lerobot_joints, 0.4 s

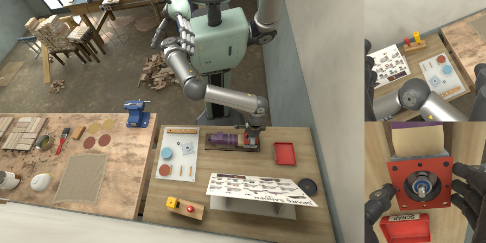R joints 99 -12 -113 75 -67 16 8, 485 123 84, -2 0 -100, -98 18 2, 72, tips 0 -49 145, 23 41 147, 0 41 147, -23 41 147. L joints 163 -1 -82 80 -78 25 -120, 388 -186 707, 69 -39 -61, -58 -80 -15, 126, tips 0 76 145, 23 -74 147, 0 -74 147, -23 -74 147. Torso joints 794. Base. Camera 901 -93 1087, -50 -15 -85, 5 98 -21
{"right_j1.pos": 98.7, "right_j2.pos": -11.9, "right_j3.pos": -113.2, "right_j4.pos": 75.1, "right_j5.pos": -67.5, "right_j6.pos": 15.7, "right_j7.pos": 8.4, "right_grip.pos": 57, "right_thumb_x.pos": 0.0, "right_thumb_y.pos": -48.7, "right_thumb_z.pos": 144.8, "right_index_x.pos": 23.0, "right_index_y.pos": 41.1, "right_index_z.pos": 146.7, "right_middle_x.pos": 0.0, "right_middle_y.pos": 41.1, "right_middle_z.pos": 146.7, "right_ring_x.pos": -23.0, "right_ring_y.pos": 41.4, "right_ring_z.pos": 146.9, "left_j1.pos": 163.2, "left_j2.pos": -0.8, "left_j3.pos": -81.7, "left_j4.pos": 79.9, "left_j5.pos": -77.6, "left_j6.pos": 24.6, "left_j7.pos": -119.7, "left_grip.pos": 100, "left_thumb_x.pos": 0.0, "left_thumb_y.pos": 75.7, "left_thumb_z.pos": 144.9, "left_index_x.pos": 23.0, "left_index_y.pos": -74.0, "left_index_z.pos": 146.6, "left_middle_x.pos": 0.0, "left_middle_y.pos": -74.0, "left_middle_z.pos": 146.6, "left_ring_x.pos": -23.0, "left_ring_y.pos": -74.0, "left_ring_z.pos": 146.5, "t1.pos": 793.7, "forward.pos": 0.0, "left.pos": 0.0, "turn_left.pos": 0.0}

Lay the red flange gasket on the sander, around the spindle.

{"right_j1.pos": 98.1, "right_j2.pos": -12.0, "right_j3.pos": -113.5, "right_j4.pos": 74.9, "right_j5.pos": -67.2, "right_j6.pos": 15.3, "right_j7.pos": 8.4, "right_grip.pos": 46, "right_thumb_x.pos": 0.0, "right_thumb_y.pos": -41.9, "right_thumb_z.pos": 145.5, "right_index_x.pos": 23.0, "right_index_y.pos": 37.1, "right_index_z.pos": 146.6, "right_middle_x.pos": 0.0, "right_middle_y.pos": 36.8, "right_middle_z.pos": 146.5, "right_ring_x.pos": -23.0, "right_ring_y.pos": 37.8, "right_ring_z.pos": 146.8, "left_j1.pos": 163.2, "left_j2.pos": -0.8, "left_j3.pos": -81.7, "left_j4.pos": 79.9, "left_j5.pos": -77.6, "left_j6.pos": 24.5, "left_j7.pos": -119.7, "left_grip.pos": 100, "left_thumb_x.pos": 0.0, "left_thumb_y.pos": 75.7, "left_thumb_z.pos": 144.9, "left_index_x.pos": 23.0, "left_index_y.pos": -74.0, "left_index_z.pos": 146.6, "left_middle_x.pos": 0.0, "left_middle_y.pos": -74.0, "left_middle_z.pos": 146.6, "left_ring_x.pos": -23.0, "left_ring_y.pos": -74.0, "left_ring_z.pos": 146.5, "t1.pos": 793.7, "forward.pos": -0.1, "left.pos": -0.1, "turn_left.pos": 0.0}
